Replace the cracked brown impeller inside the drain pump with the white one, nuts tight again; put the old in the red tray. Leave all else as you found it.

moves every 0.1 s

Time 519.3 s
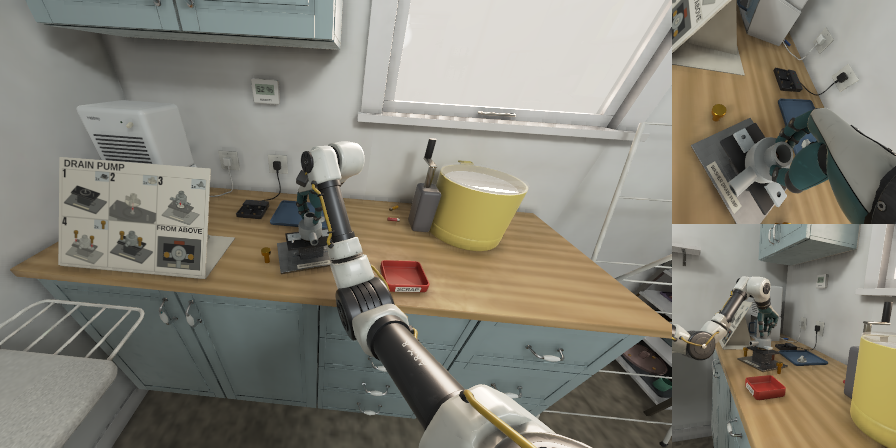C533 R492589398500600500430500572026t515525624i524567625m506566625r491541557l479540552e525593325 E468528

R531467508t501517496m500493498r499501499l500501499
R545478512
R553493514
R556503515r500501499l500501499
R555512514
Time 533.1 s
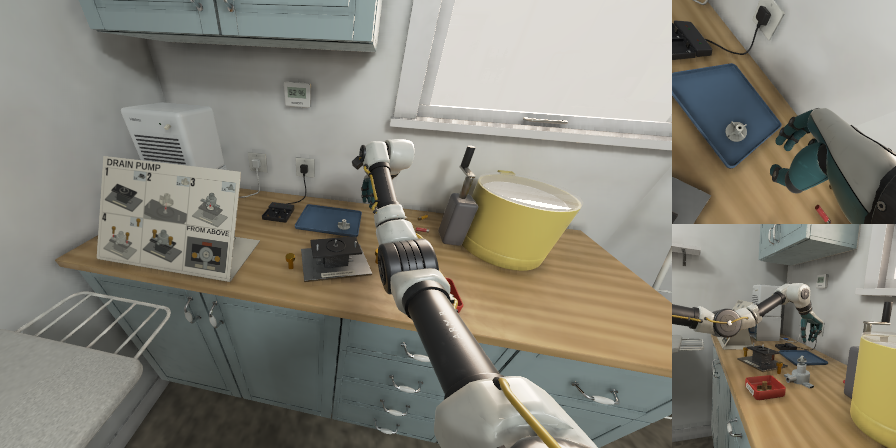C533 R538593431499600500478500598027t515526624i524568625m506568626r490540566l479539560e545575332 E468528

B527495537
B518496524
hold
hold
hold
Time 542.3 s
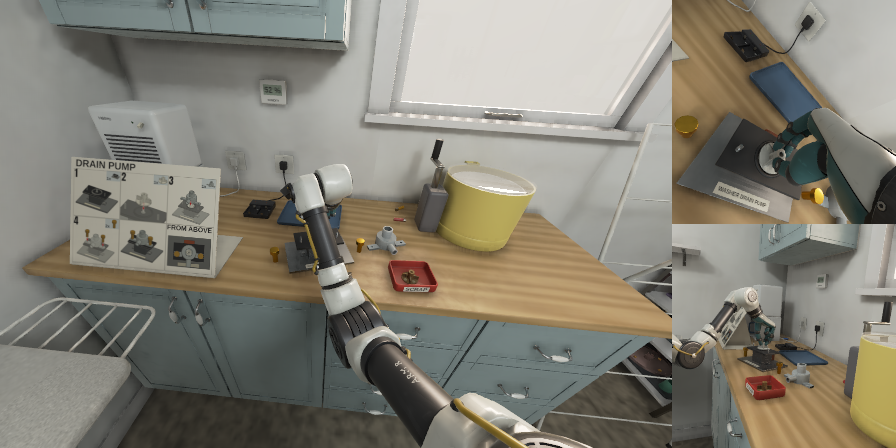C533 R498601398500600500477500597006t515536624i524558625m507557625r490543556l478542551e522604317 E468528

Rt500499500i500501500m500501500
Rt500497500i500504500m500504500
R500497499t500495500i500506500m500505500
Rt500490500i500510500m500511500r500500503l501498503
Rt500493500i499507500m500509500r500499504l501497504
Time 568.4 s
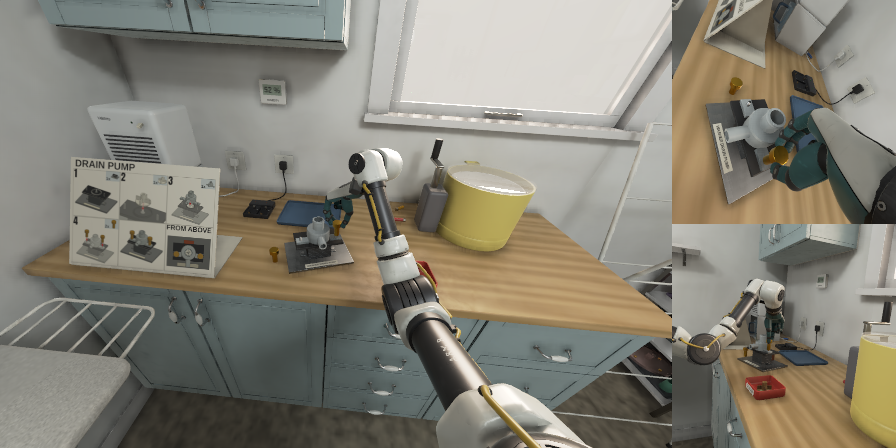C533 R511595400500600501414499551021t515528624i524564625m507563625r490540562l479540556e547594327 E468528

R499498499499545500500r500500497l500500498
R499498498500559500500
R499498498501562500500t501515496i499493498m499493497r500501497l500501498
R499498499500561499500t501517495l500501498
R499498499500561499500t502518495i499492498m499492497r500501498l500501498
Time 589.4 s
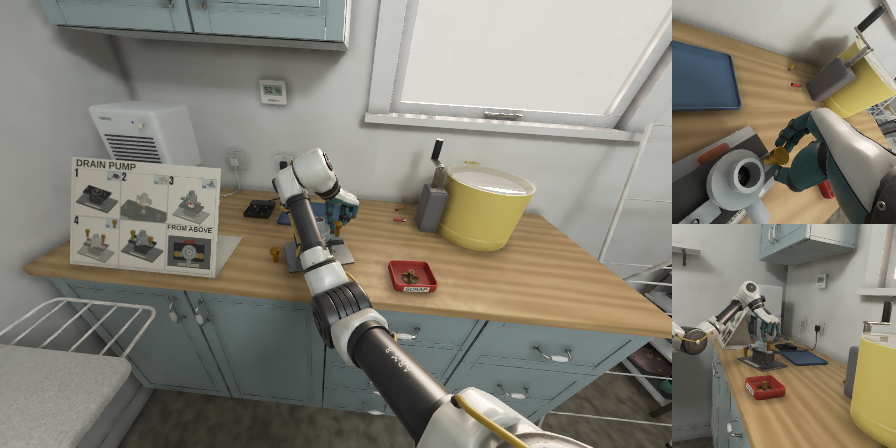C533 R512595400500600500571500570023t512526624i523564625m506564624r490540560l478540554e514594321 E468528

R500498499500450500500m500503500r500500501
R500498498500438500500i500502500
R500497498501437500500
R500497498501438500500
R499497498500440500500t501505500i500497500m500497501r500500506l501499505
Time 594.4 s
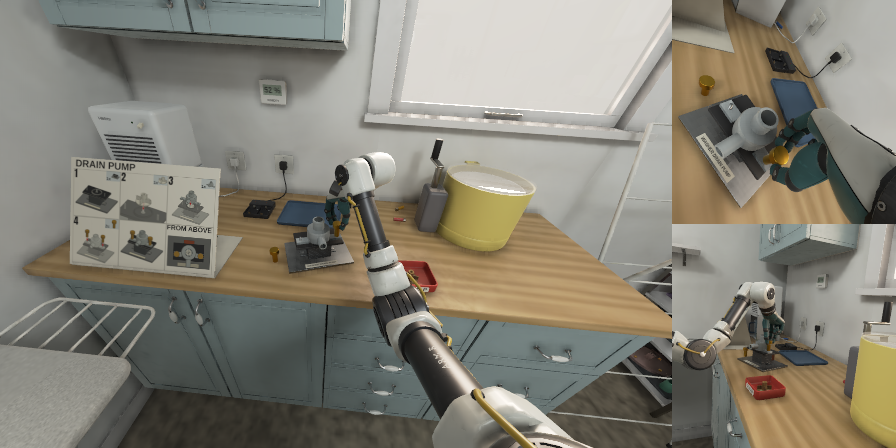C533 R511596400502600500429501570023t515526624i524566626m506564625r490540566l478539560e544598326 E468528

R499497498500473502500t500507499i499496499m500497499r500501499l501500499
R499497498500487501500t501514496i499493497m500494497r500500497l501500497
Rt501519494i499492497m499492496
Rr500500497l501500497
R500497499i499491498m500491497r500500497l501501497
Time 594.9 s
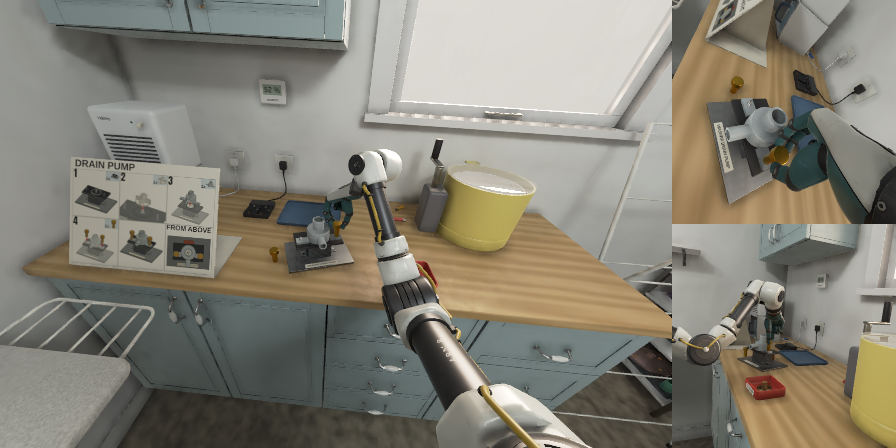C533 R511595399500600501413500550020t516529624i524564625m506563625r490540563l479539557e547594327 E468528

Rt500517495r500500497
Rr500500497l500500498
R500497498500512500500r500500497l500500498
R500497498500529500500
R499498498500543500500
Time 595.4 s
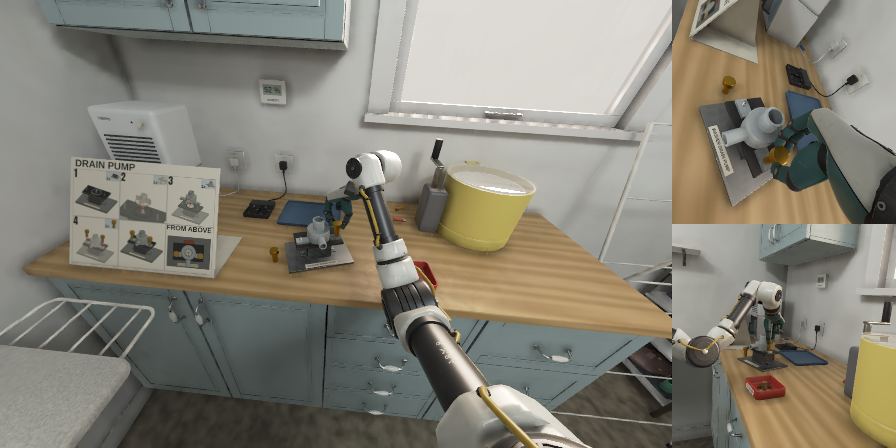C533 R511595399500600500423500564020t514528624i525563625m507563625r490540559l479540553e547597326 E468528

R499498499500548500500m499491496r500501498l500501498
R500498499500549500500
R500497499500548499500t505518495i498493498
R500497499500538499500t506518495i498494498r499501499l500501499
R500497499500520499500
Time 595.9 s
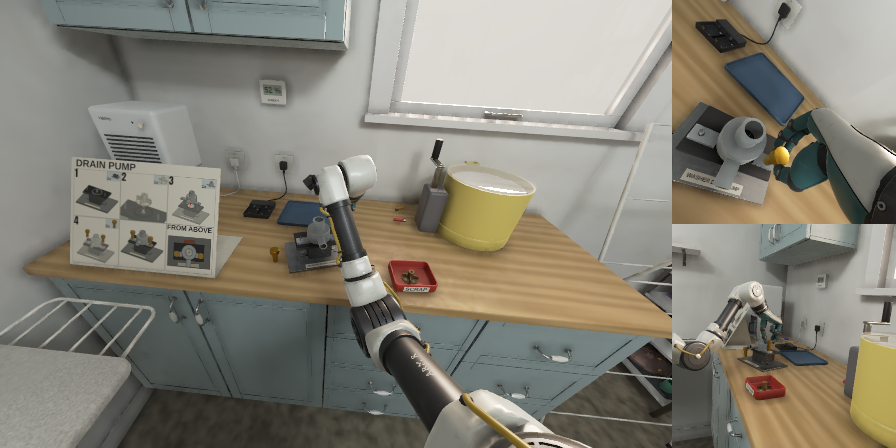C533 R512595400499600500489500599019t510528624i524562625m506563625r490541557l479541551e531602321 E468528

Rt509518495r499502499
hold
Rt510518495i498493498
hold
R499498498500501500500
R499498499500515500500
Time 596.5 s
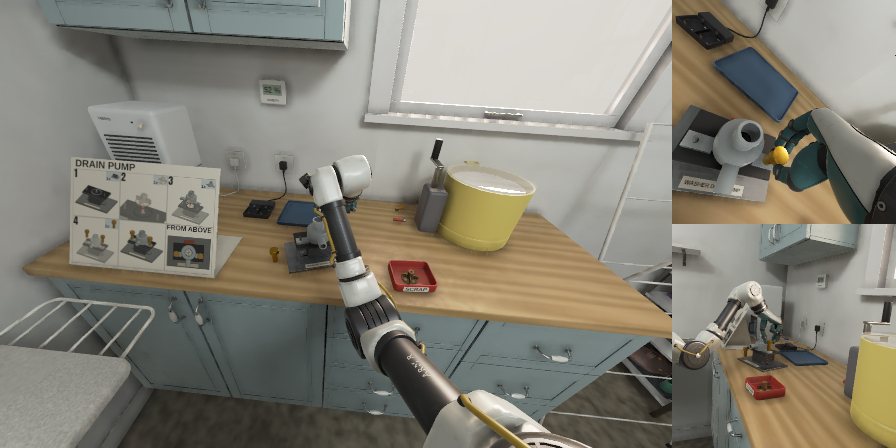C533 R512595400500600500494500600019t511528624i524563625m506562625r490542556l478541551e529602321 E468528

R499498499500538500500
R498498498500543500500t511518495m499494498
R496497498500527500500
R497497499500510500500
Rt514516495i498491497
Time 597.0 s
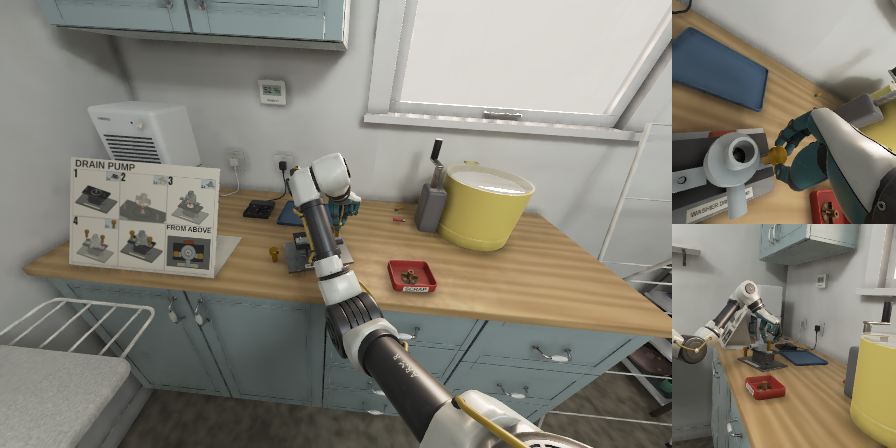C533 R512595400500600500538500593017t509530624i524564625m505560624r490542556l478541551e520600320 E468528

hold
Rt511512497i499493498m500498499
Rt504504500i500498500m500499500
Rt500499500i500501500m500501500
R497496499t500497500i500503500m500503500
R497494499t501495500i500505500m500505500
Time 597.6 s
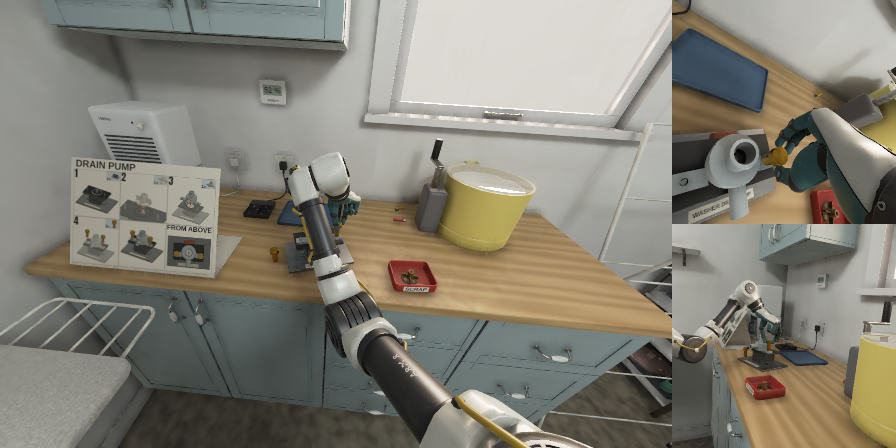C533 R511595400500600500538500592022t509526624i524566625m505563625r490542556l478541551e519599320 E468528

R498486499t504492500i500509500m500511500r500500503l500500503
R496476497500498500500t505493500i500507500m501512500r500499504l500499503
R484471494500490500500t504497501i500504500m501508501r500498507l501498506
R467473490500480499500t503500501m501502501r500500504l500499504
R453480487500472499500r500500504l500500503
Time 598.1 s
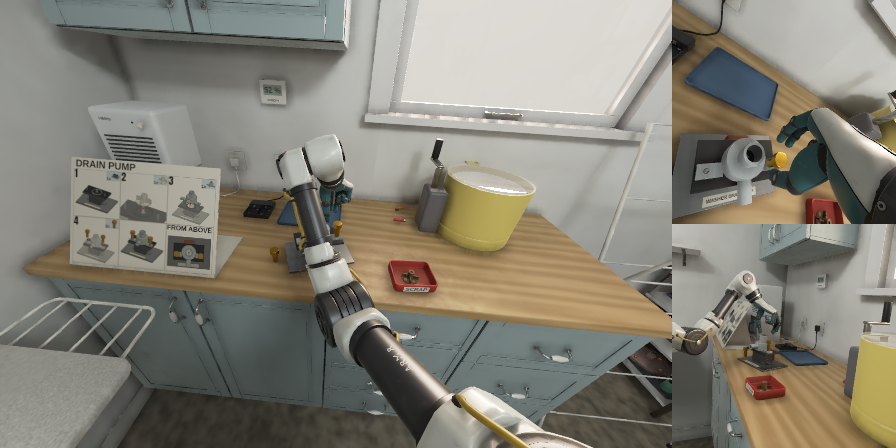C533 R503585398500600500521500598038t514520625i524573626m506574625r490541563l478540557e515594321 E468528

R446488486500468500500t501501500r500500502l500500502
R444496486500467500500r500500502
R444501486500466500500r500500502
R446509486500467501500l501500501
R450518487500470501500r500499501
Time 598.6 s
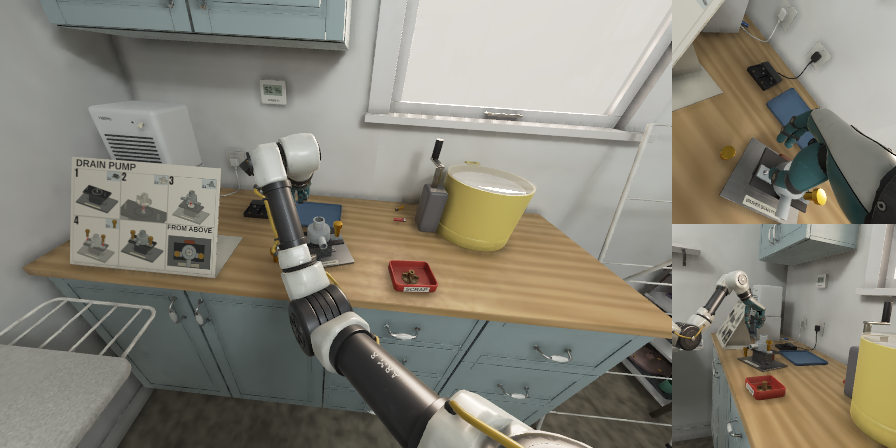C533 R477586391500600500466500594037t515521625i524573626m506573625r490541565l478540559e505592316 E468528

R459531489500475501500
R469540492500482501500l500500501
R483540495500490500500
R492531497500495500500
R498517498
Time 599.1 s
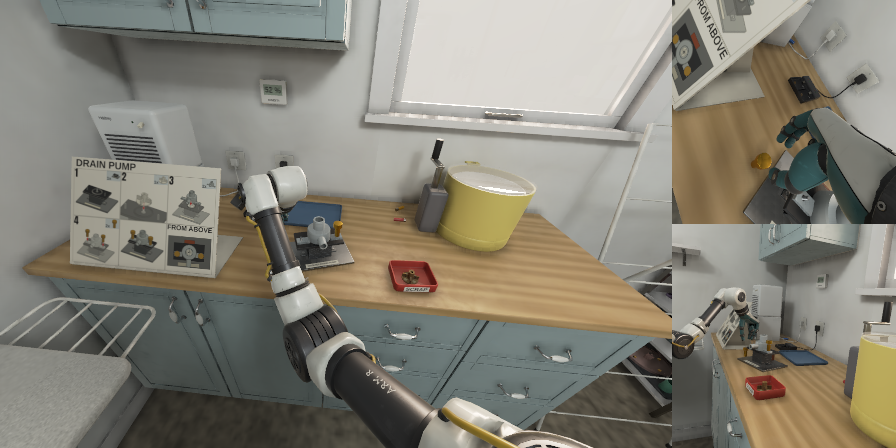C533 R466603388501600500446501584037t515521625i524573626m506573625r490540566l478539560e503600310 E468528

hold
R500500498
hold
hold
hold
R500508498
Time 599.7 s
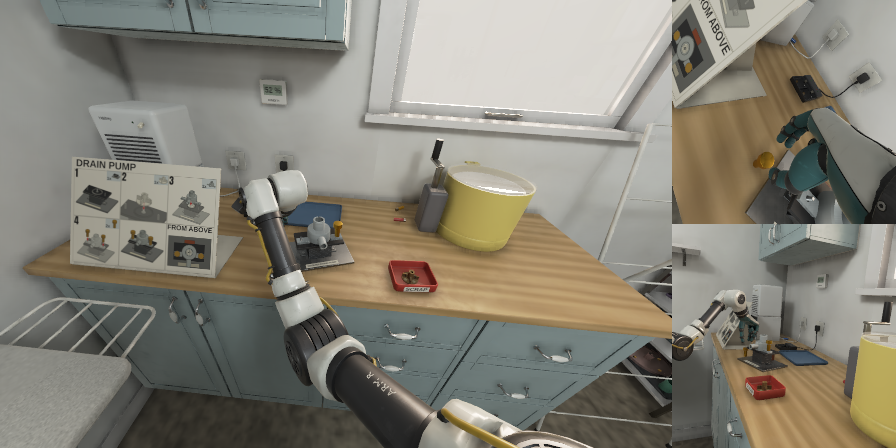C533 R466604388500600500446500584037t515521625i524573626m506573625r490540566l478540560e503601309 E468528

R499518498t500505500i500494500m500495500
R499525498
R499523498t500505500i500494500m500494500
R500515498t500505500i500494500m500494500
Rt500502500i500498500m500498500
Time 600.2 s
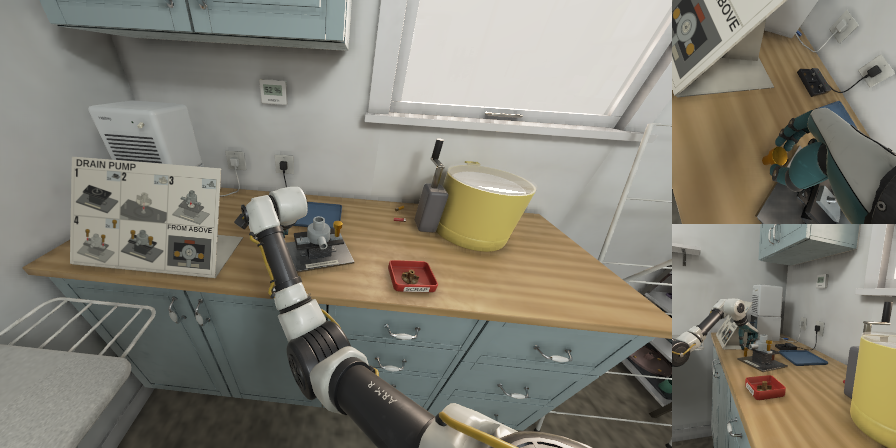C533 R466614388500600499446501584025t515527625i524566626m506567626r490540566l478540560e505606306 E468528

Rt501505499i500497499m500498499l501500499
Rt501511497i499495498m500496498r500500497l501500498
Rt502516495i499492497m500493497l501500497
Rr500500497
Ri499491498m499493498r500500497l500500498
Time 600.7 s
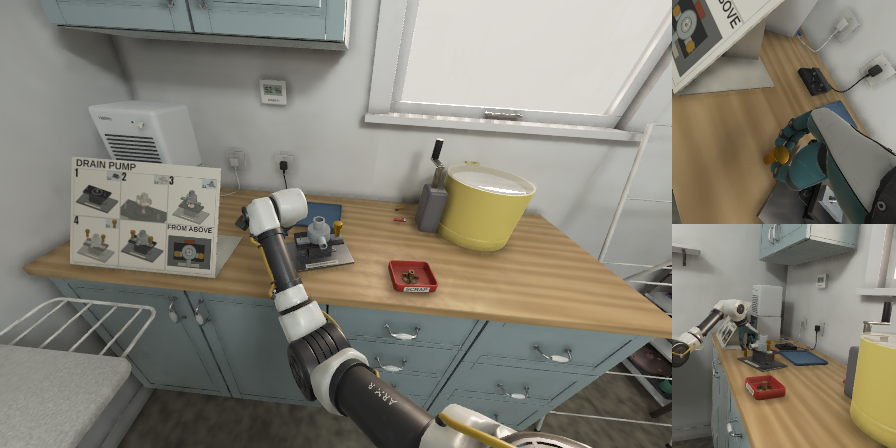C533 R466614388500600500446500584020t515530624i524565625m507565625r490540563l479540557e505606306 E468528

Rr500500497l500500498
Rl500500498
Rr500501497l501501498
hold
R500492499t501514496r500501497l500501498
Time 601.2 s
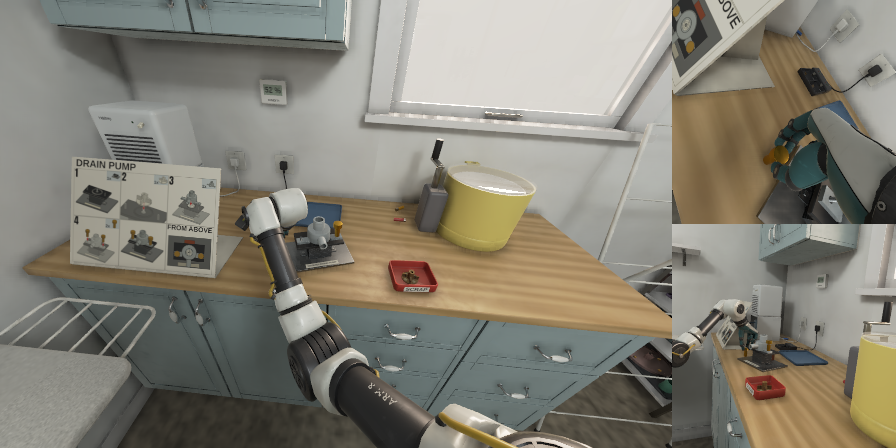C533 R466614388500600500446500584020t515530624i524565625m506564625r490540560l479540554e505606306 E468528

R500482499
R500467499501499500500
R501454498501498500500r500501498l500501498
R503447499500494500500
R507444500500490500500
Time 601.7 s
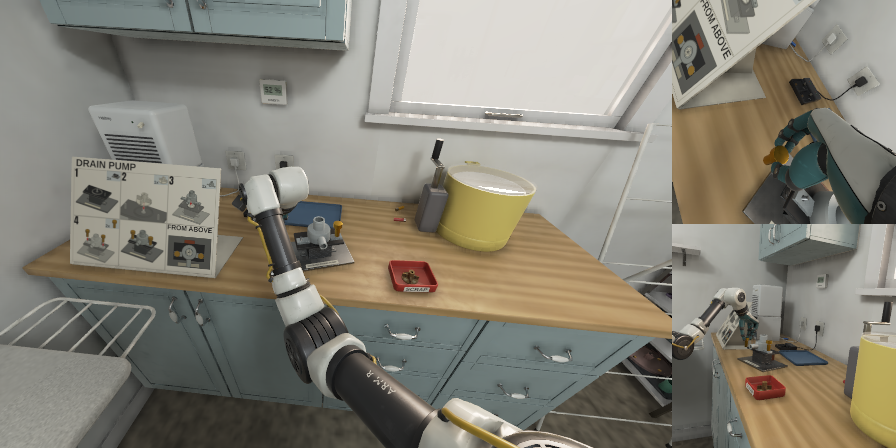C533 R466599388500600500443500582020t515529624i524565625m506564625r490542556l478542551e503599311 E468528

R513451501500482500500r500502499
R519465501500474500500
R523480502500468500500
R525491503500466500500
R525497503500464500500
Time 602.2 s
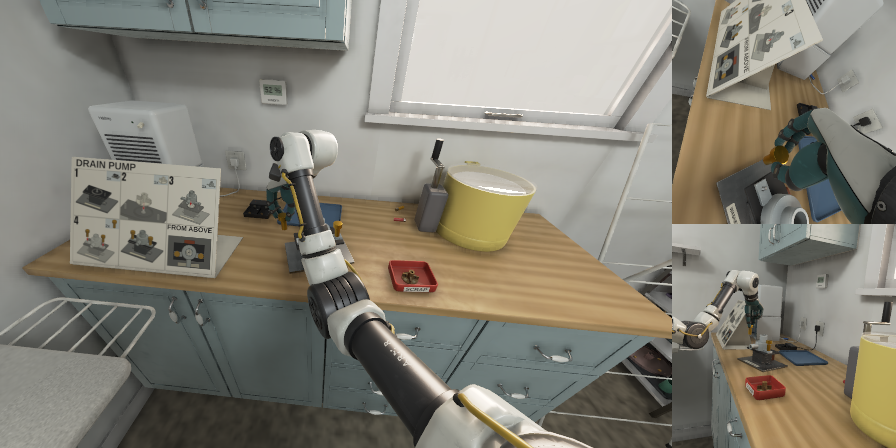C533 R475584390501600501414500551020t515529624i524565625m506564625r490543555l478542551e514588323 E468528

R524501503499464501500
R521505502499468501500
R517511501500475501500
R511511500500484500500
R505506499500493500500
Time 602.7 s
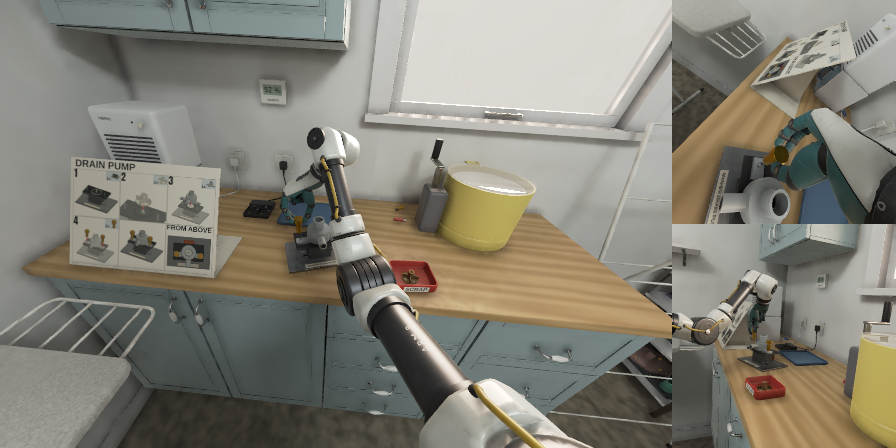C533 R484588391500600500400500505020t515529624i524565625m506564625r490543555l478542551e524583329 E468528

R501500498500498500500
R500499498
hold
R500499499
R499504498
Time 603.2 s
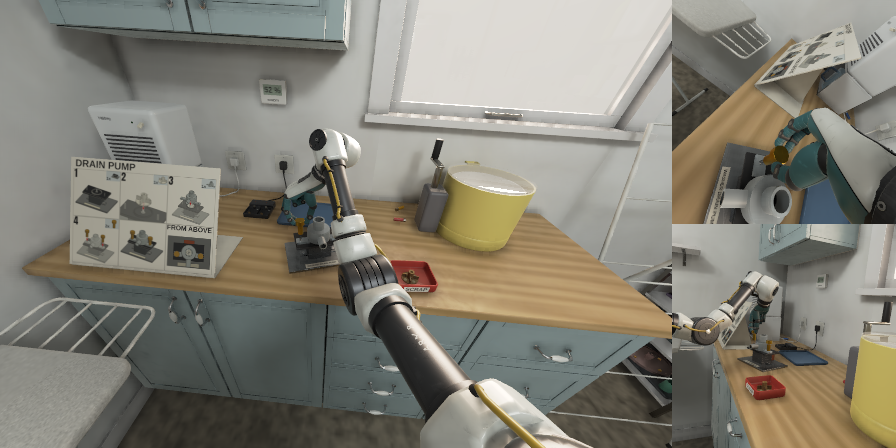C533 R485589392500600500400500503020t515529624i524565625m506564625r490543555l478542551e525583329 E468528

R499510498
R499513498
R500510498
R500506498i498491497m501494497
hold
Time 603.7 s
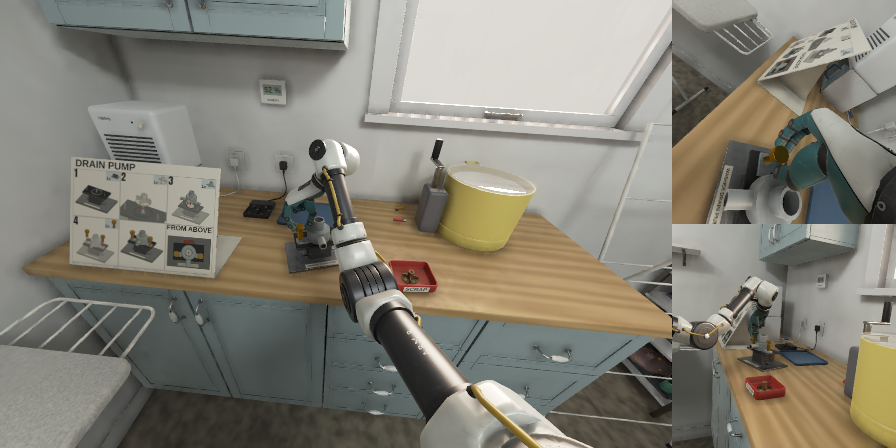C533 R485594391500600500400500503020t515529624i524564625m506564625r490543555l478542551e526586328 E468528

hold
R499500498500523499500t502516495i498490497m500494498
R499500498500547499500t502517495
R499500498500562500500
R499500499500563501500
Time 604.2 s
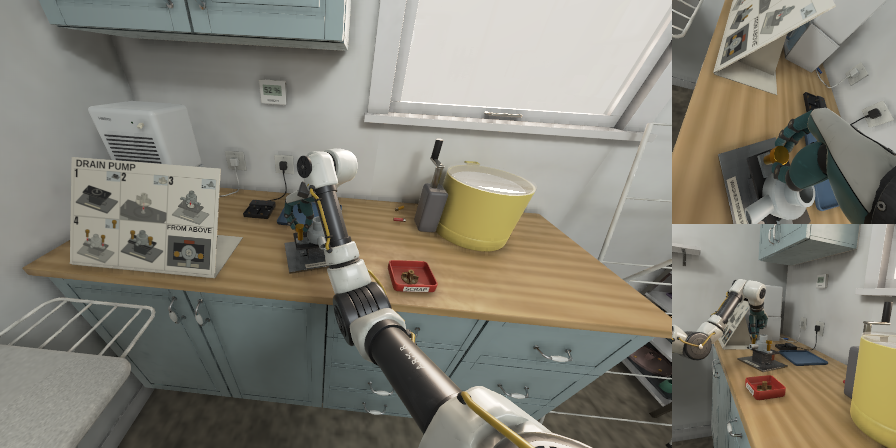C533 R485594392500600500419500559020t514529624i524564625m507564625r490543555l478542551e523596323 E468528

R499500499500563500500
R499500499500562500500
R499500500500563499500
R499500500500564499500
R499499499501555499500t502508498i499496499m500497499
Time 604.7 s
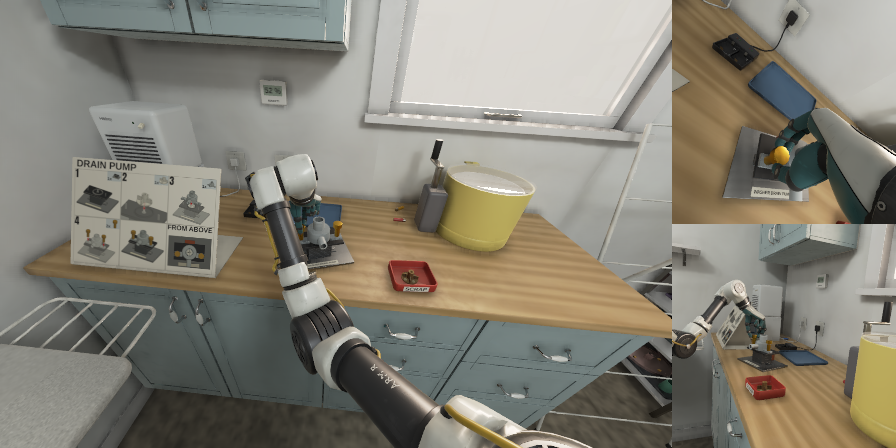C533 R485594392499600499511501599020t513529624i524563625m507564625r490543555l478542551e506599313 E468528

R500498499501538499500t501500500i500501500m500501500
R500498499501505499500t501498500i500503500m500503500
R500499499500469499500t501496500i500505500m500504500
R500499499500446500500
R501497499500438500500
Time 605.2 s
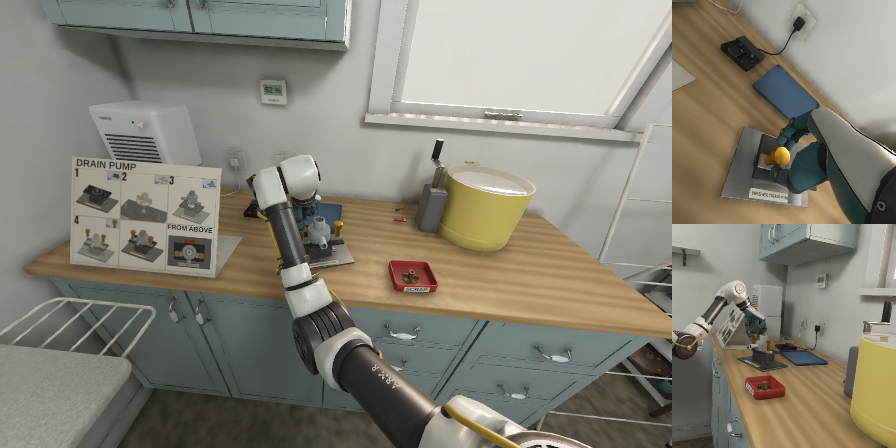C533 R485595392500600499484501599029t513524624i524568625m507568625r490543555l478542551e507599313 E468528

R500497498501439500500
R500497498501440500500m500501500r500499502l500499501
R499498498500439500500t502505500i500496500m500496500r500497511l501497509
R500497498499436501500t502504500
R500497498499439501500t501504500i500496500
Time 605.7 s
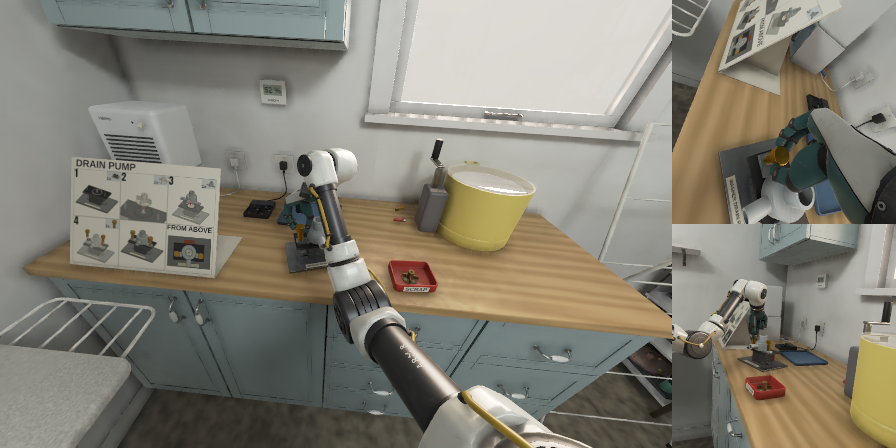C533 R485595392501600500407501537024t515526624i524565625m507565625r490540565l479539559e523595324 E468528

R500496499500455502500t500498500i500496500m500496500
R499497499500480502500t500503500i500498500m500499500
R500498498500516501500t501511498i499495499m499497499r500500497l500501498
R500498498500545500500t501519495i499493497m499494497l501500497
R500498497500560500500i499492497
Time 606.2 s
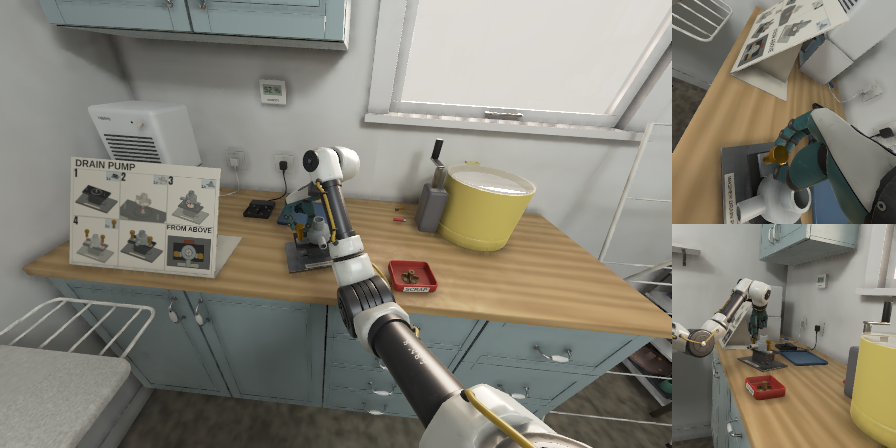C533 R485595392500600500410500545020t514529624i524565625m506563624r490540564l479539557e525593325 E468528

R499498498500564500500t503518495i499489497m500492497r500500497l501500497
R498497499501562500500i498489497
R498497499501561500500r500500497l500500498
R499498499500563500500t505518495r500500497l500500498
R499498499500564499500t504516496i499492498m500494498
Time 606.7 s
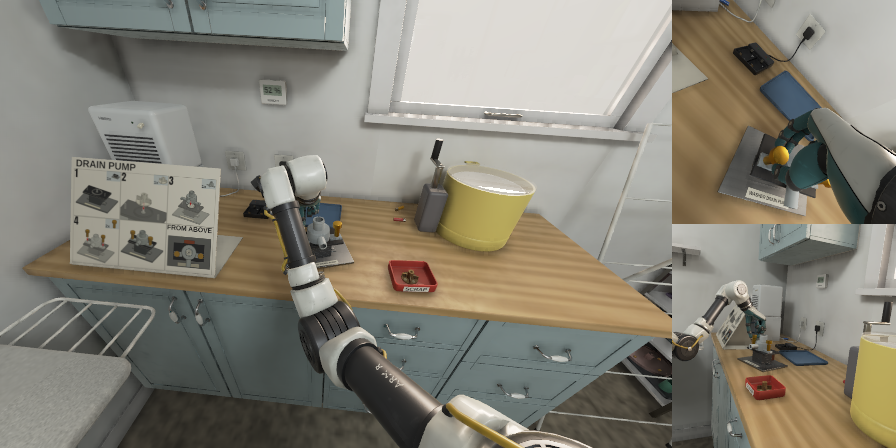C533 R485595392499600499495501600019t513528624i524563625m506562624r491540560l479539554e509600314 E468528

R499497499501551499500t502507498i500497499m500498499r500501500l501500500
R498497499501532499500t500499500i500501500m500501500r500500502l500500501
R499498499500497499500t500497500i500503500m500503500
R499498499500464499500t501496500i500505500m500504500l500500501
R500498499500444499500m500503500
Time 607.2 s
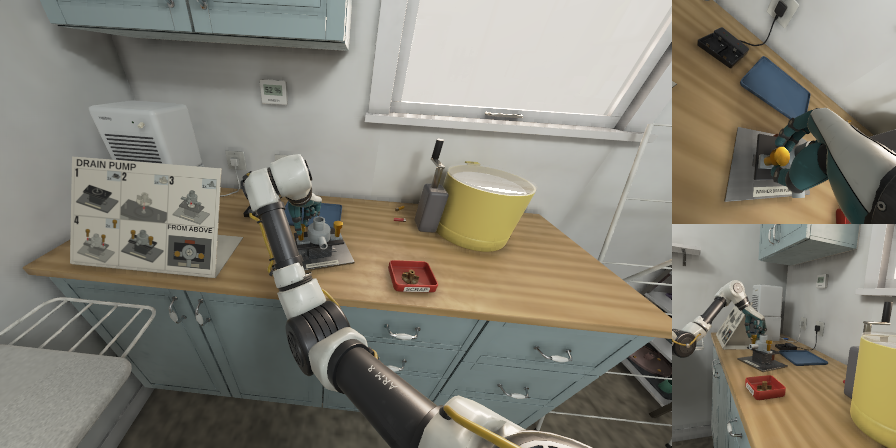C533 R485595392500600500501500600027t513524624i524567625m506566624r491540561l479539555e504598312 E468528

R500497498501438500500
R500497498500438500500t501500500m500502500r500500501l500500501
R500498498500439500500i500501500m500502500r500500502l500500502
R500498499500439500500t502506500i499496500m500496500r499500505l500500504
R500498498500437501500t502505500m500496501
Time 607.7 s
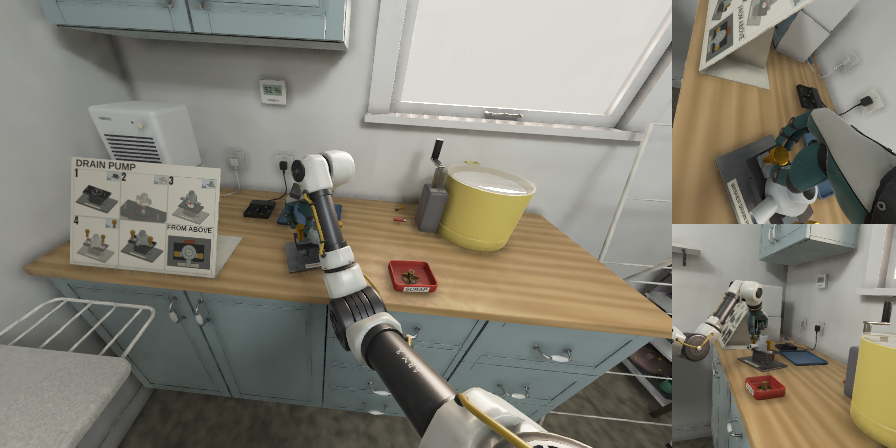C533 R485595392501600501414501552026t514526624i524567625m506566625r490540565l479539558e522597322 E468528

R500497498499443501500t501505500i500496500
R500496498499459501500t500499500i500496500m500496500
R499497499500487501500t500505499i500497499m500498499r500500499
R499498498500523501500t501513496i499494498m500495497r500500497l500500498
R500498498500549500500t502520494i499492497m500494496
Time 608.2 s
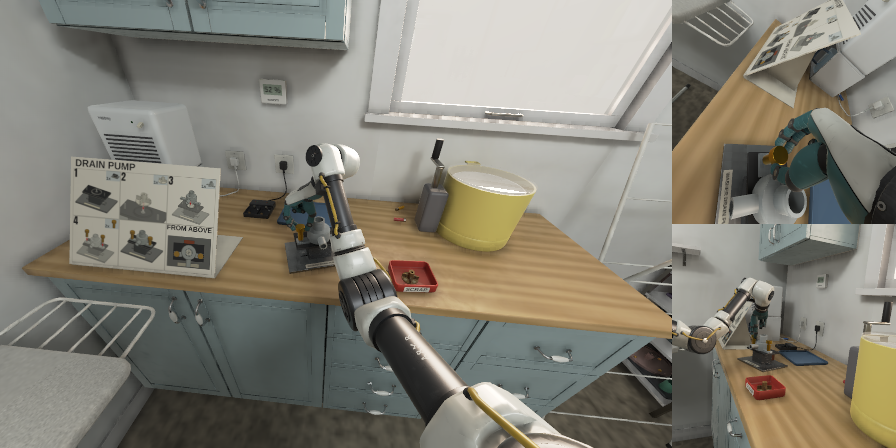C533 R485595392501600500404500530020t514528624i524564625m506563624r490540565l479539558e526590326 E468528

R500498498500561501500r500500497l501500497
R499497498501563500500i498492498m500493498r500500497
R499497498501562500500l501501498
R498497499500562500500r500500497l500500498
R499498499500564500500t504517495l500500498
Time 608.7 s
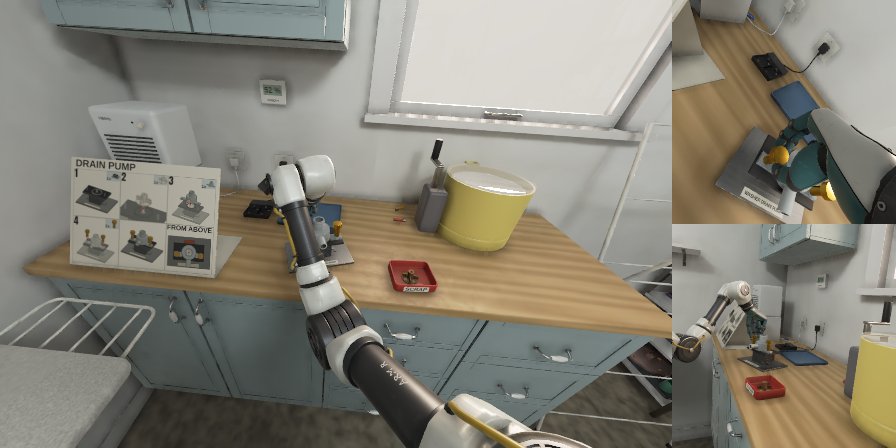C533 R485595392499600499477500597020t513528624i523564625m506563625r490540561l479540555e512601315 E468528

R499498499500563499500t503513497i499494498m500495498
R498497499501548499500t501505499i500498499m500499499r500500501l501500500
R498497499501526499500t500499500i500501500m500501500l500500501
R499498499500490499500t501497500i500504500m500503500
R499498499500458499500t502497500i500504500m500504500
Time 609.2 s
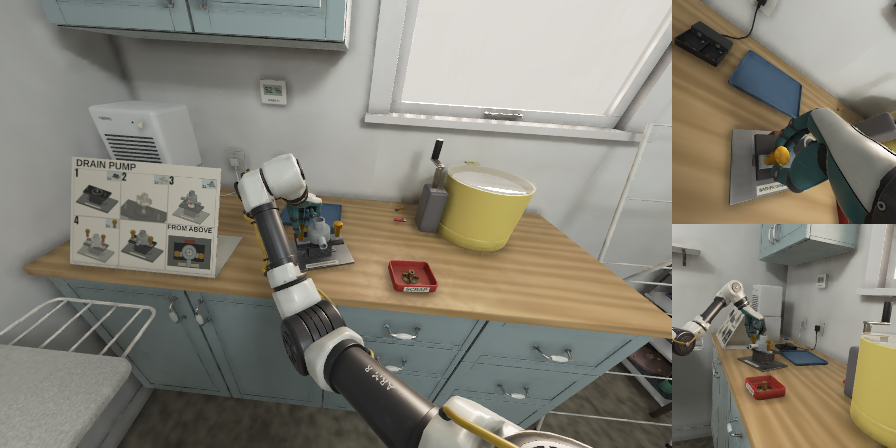C533 R485595392500600500516500599025t513525624i523566625m506565625r490540561l478540555e502597311 E468528

R500498499500441499500
R501498499500439500500i500502500
R500497499500439500500m500502500r500500501l501500501
R500498498500439500500t501501501m500500501r500500503l501500503
R499497498500438500500t501505501i500497501m500496501r500500505l500499504
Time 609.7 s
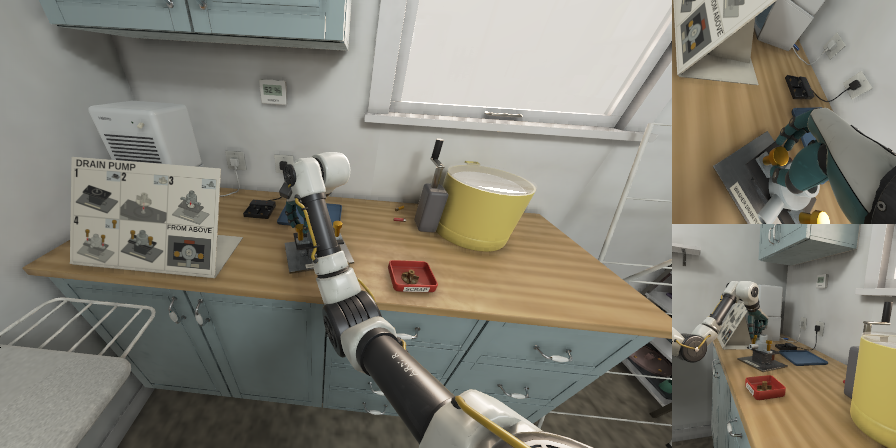C533 R485595392501600500424501565029t514524624i523569625m507568625r490540563l479539557e519599320 E468528

R500498498499436501500t501505500
R500497498499446501500t501506500i500496500m500495500l500500502
R500497498500463502500t500503499i500499499m500499499
R499497498500495501500t500509498i500496499m500496498r500501499l501500499
R500498498500530500500t500516495i499493498m499493497r500500497l501500497
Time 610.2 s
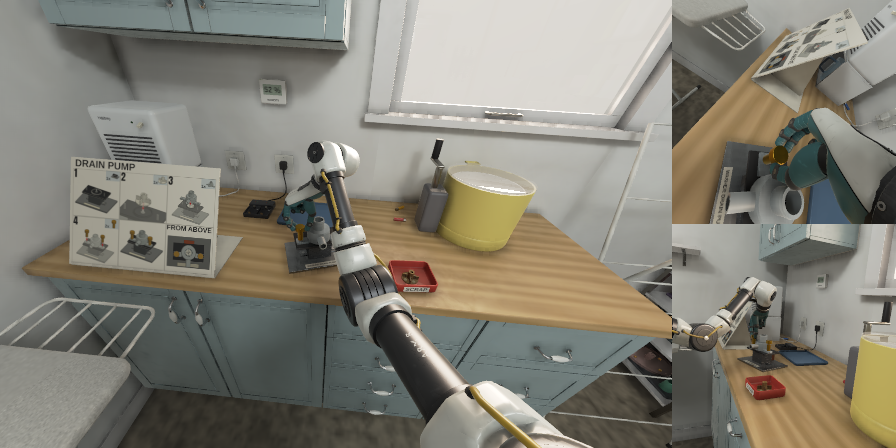C533 R485595392500600500401500511022t516527625i524566625m506564625r490540566l479539559e526588327 E468528

R499498498500553500500t501520494i499491498m499491497
R499498498500562501500r500500497l501500497
R499498499500562501500t503519494r500500497l501500497
R499498499500563500500r500500497
R499498499500562499500r500500497l500500498
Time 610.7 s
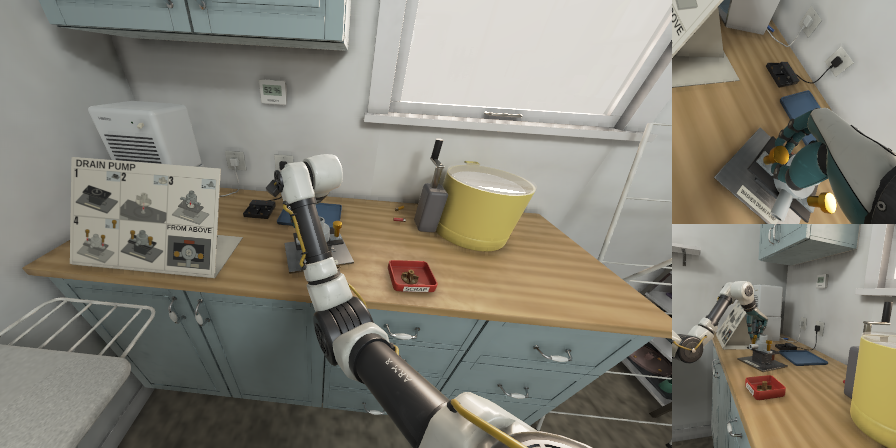C533 R485595392499600499461500592019t514529624i524564625m506563625r490540561l480539554e515600317 E468528

R499498499500564499500r500500497l500500498
R499498499501560499500t502513497i499495499m500495498r500500499
R499497499501545499500t501503500i500499500m500499500r500500501l500500501
R499497499501520499500t500499500i500502500m500502500
R499498500500483499500t501497500i500504500m500504500
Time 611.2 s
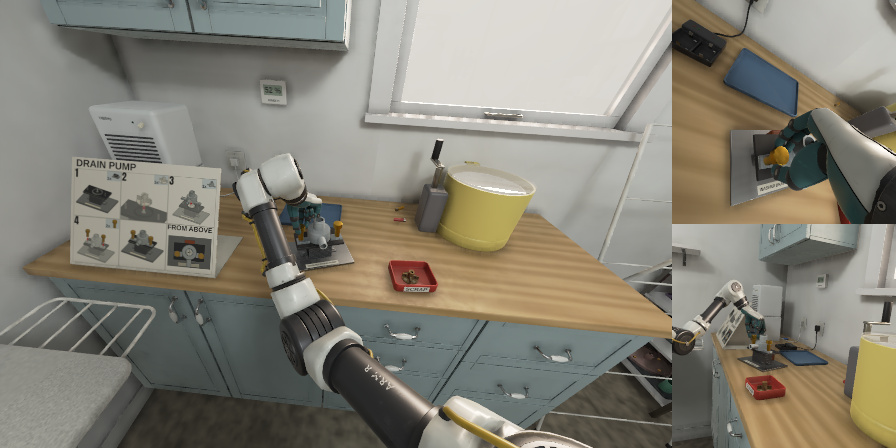C533 R485595392499600500528500596023t513527625i524565625m506564625r491539560l479539554e502597311 E468528

R500498499500454499500t501496500i500505500m500504500
R501498499500441499500i500503500m500503500
R501498498500439500500
R499498498500439500500t501500500i500501500m500502500r500500502l500500502
R499498498500439500500t501507500i500497500m501497500r500501505l500500505
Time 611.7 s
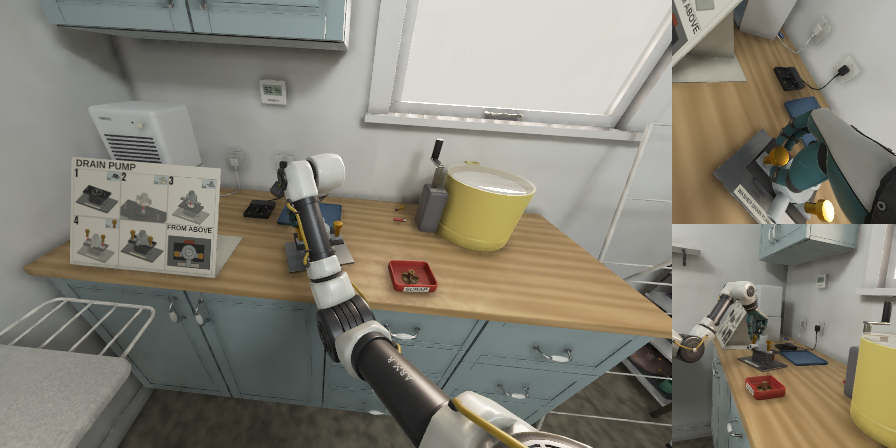C533 R485595392501600500436500577030t514524625i524569625m506569625r491539562l479539555e516600318 E468528

R499498498500438500500t501508500i500495500m501495500
R500498498499437501500
R500497499500449502500t500501499i500495500m500496500
R500497499500466502500t500508498i499498500m500498499
R500498499500483501500t500516495i499495498m499495497r499500498l500500498
